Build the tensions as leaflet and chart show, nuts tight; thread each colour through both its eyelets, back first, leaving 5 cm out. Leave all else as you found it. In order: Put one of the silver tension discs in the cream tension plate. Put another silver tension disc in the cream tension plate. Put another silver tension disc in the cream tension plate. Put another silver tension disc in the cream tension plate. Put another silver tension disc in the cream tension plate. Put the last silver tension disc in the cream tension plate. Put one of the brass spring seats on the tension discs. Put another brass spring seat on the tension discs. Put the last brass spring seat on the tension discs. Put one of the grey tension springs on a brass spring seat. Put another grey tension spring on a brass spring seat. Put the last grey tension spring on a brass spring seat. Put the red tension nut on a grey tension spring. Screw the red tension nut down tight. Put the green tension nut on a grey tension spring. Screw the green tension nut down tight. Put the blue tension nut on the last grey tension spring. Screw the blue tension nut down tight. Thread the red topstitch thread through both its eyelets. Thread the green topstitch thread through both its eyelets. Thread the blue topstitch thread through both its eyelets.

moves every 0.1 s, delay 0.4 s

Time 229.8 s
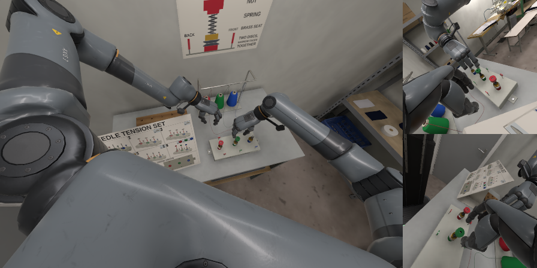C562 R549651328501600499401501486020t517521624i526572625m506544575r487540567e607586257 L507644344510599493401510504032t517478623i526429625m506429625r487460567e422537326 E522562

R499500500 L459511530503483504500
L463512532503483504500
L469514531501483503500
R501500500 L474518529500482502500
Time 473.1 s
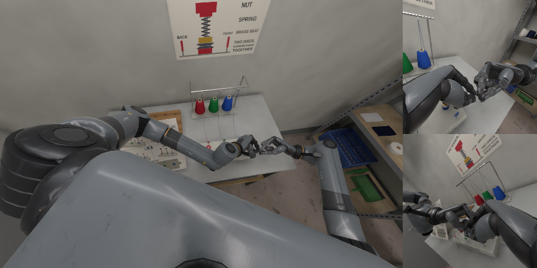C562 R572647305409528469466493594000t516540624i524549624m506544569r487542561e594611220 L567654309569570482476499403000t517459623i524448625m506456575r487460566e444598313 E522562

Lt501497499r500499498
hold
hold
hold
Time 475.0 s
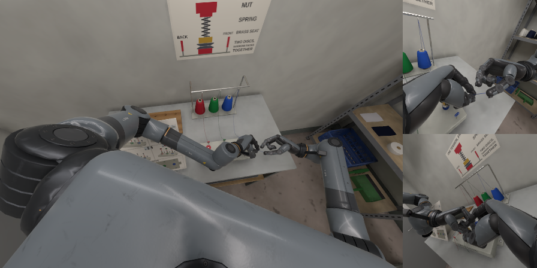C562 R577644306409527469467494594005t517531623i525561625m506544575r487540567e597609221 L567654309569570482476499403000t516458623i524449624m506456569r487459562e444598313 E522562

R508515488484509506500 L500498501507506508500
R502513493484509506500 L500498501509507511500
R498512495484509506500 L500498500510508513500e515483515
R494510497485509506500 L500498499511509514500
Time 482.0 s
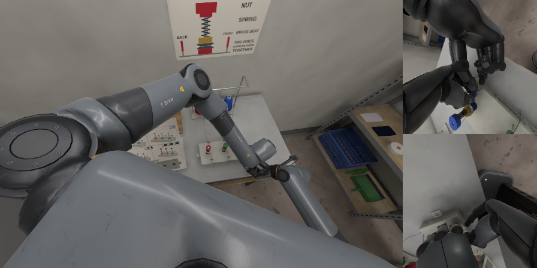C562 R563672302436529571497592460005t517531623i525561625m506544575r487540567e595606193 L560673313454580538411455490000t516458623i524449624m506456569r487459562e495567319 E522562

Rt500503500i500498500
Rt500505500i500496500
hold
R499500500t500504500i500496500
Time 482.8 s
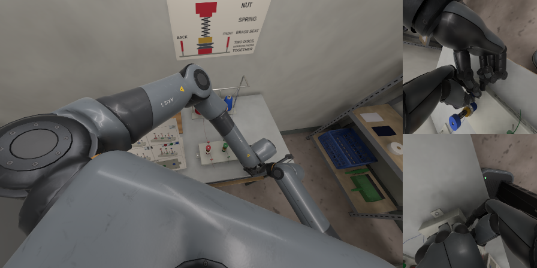C562 R561673304436529571496591459000t517536623i524556625m506544575r487540567e594607194 L560673313454580538411455490000t516458623i524449624m506456569r487459562e495567319 E522562

Rt500504500i500495499
Rt500505500
Rt500506500i500496499
Rt501504499i500497499
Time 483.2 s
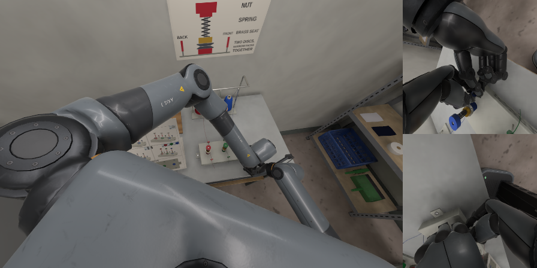C562 R561673304436529571496591459000t517540624i524552625m506544575r487540567e594607194 L560673313454580538411455490000t516458623i524449624m506456569r487459562e495567319 E522562

Rt501507498i499494498m500500498r500500498
Rm500500497r500500497
hold
Rm500500497r500500497
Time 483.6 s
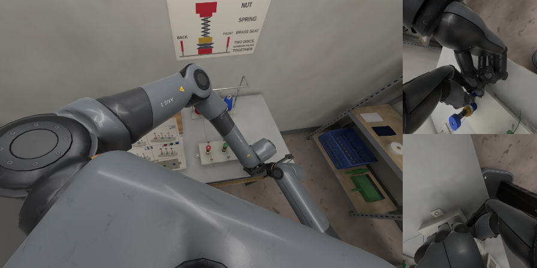C562 R561673304436529571496591459000t516542625i524550625m506544575r487540567e594607194 L560673313454580538411455490000t516458623i524449624m506456569r487459562e495567319 E522562

Rm500500497
Rm500500497r500501498
Lt501500500i500499500m500500501r500500501
Lt501505500i501495500m500500504r500501503
Lt501509500i501491500m500500505r500501505
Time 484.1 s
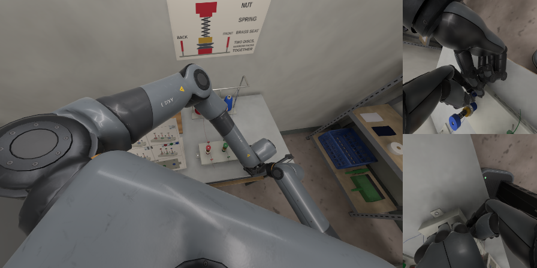C562 R561673304436529571496591459000t515542624i524550625m506544571r487540563e594607194 L560673313454580538411455490000t516458623i524449624m506456569r487459562e495567319 E522562

Lt500509500i501491500m500500505
Li501495501
R500500499 L501499499
R500499494 L504493496
R500498488 L508486493
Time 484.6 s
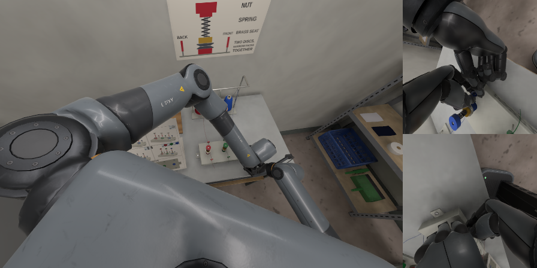C562 R561673304436529571496591459000t515542624i524550625m506544569r487541562e594607194 L560673313454580538411455490000t517464623i524443624m506456573r487460565e495567319 E522562

R500497484 L509481491
R500497484 L509481491
R500497486 L506489495
R500498487
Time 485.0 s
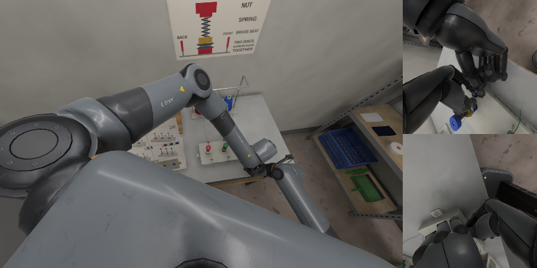C562 R561673302436529571496591459000t515542624i524550625m506544569r487541562e594606192 L562671312455581538411455490003t517468623i525440625m506456575r487460566e496565319 E522562

R499499493
R499500498
hold
hold
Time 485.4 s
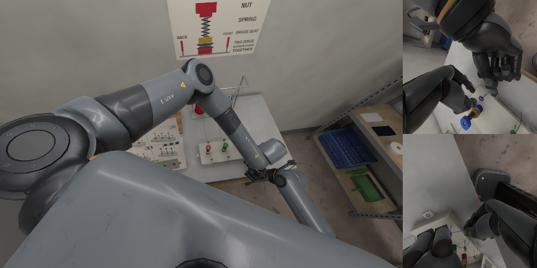C562 R561672296436529571497591459000t515542624i524550625m506544569r487541562e594603187 L565665309454580538411455490003t517468623i525440625m506456575r487460566e497563319 E522562

hold
hold
hold
hold
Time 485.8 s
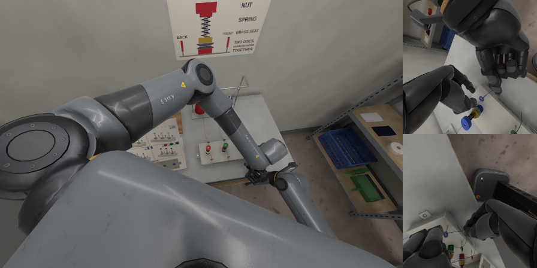C562 R561672294436529571497591459000t515542624i524550625m506544569r487541562e594603186 L565665309454580538411455490003t517468623i525440625m506456575r487460566e497563319 E522562

hold
hold
hold
hold
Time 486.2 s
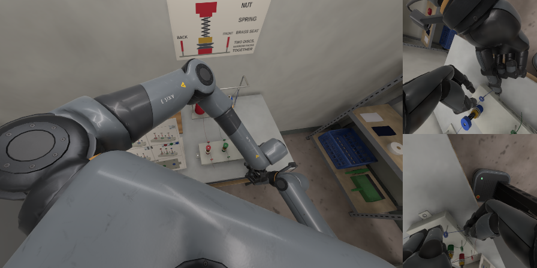C562 R561672294436529571497591459000t515542624i524550625m506544569r487541562e594603186 L565665309454580538411455490003t517468623i525440625m506456575r487460566e497563319 E522562

hold
hold
hold
hold
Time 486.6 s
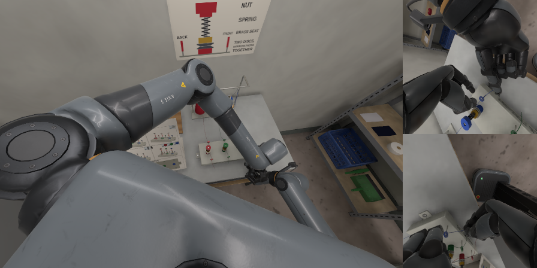C562 R561672294436529571497591459000t515542624i524550625m506544569r487541562e594603186 L565665309454580538411455490003t517468623i525440625m506456575r487460566e497563319 E522562

hold
L501498499
Rt502505499i500496499 L504492496
R501499499t501497499i500505500m500500503r500499502 L506485494
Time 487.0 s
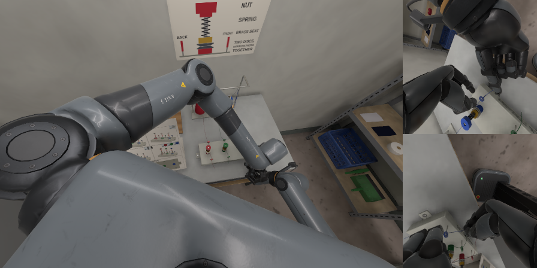C562 R561672294436529571497591459000t515542624i524550625m506544569r487541562e594603186 L565665309454580538411455490003t517468623i525440625m506456575r487460566e497563319 E522562

R505497494t501489499i501511500m500500505r500499505 L500478499499499497500
R510496488t501488499i501516501m500500505 L491473507498498494500t500502501i500497500e481479518
R512495486t501488499i502517500 L479472516497498493500t500508501i501491500e469474524
R513493486500499500500t500501500i500501500 L472472522497498492500t500513500i501486500
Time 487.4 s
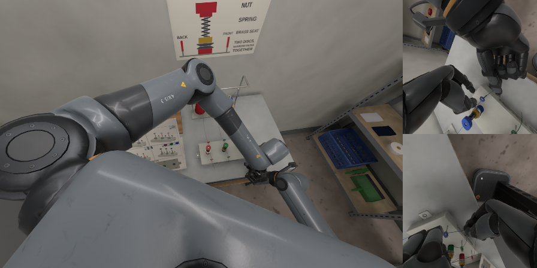C562 R561672294436529571497591459000t515541624i524550625m506544569r487541562e594603186 L566663308455581538411455490003t517468623i525440625m506456575r487460566e498562319 E522562

R517491486502495502500t500499500i500500499m500500501 L472469522498497491500
R523490486504489504500t500495500i500503499 L475468519499496491500
R530488486505486506500t500487500i501512499 L481475515499496493500
R534485487505485507500i501511500 L486484511500497496500
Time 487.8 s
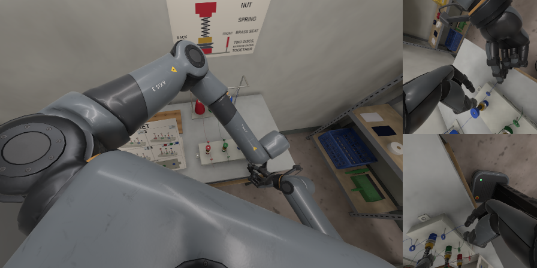C562 R565670290436529571497591459009t517530623i525565625m506544574r487540566e596598181 L560652312461585535408463489010t517472624i525435625m506456575r487460567e484552329 E522562

R531486490504486507500 L492492506500498498500
R525489493504488506500
R514493497502493504500
hold
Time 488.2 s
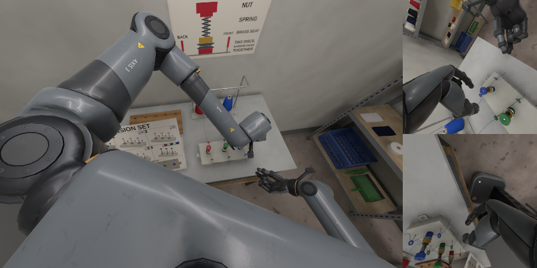C562 R576664283424521561497593464017t517523623i526570624m506544575r487540566e604590181 L551640320471590531405474485023t517481623i526426625m506456575r487460567e469545334 E522562

R500500500
hold
hold
R500500500
